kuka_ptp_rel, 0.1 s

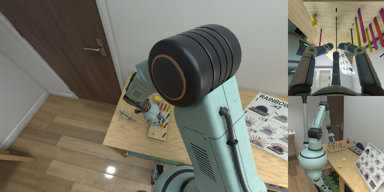R joints -47 36 116 -30 57 104, 290 184 127, -3 -57 -82, 84 -45 29, 17, tips 0 -17 147, 14 8 147, -14 8 147. Torso joints 317. Base. Head 12 57. Camera 37 225 756, 53 11 -84, 21 -98 0

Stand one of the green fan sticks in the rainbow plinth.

PTP_REL {A1 -0.01, A2 0.43, A3 -0.21, A4 -0.07, A5 -0.18, A6 0.14}
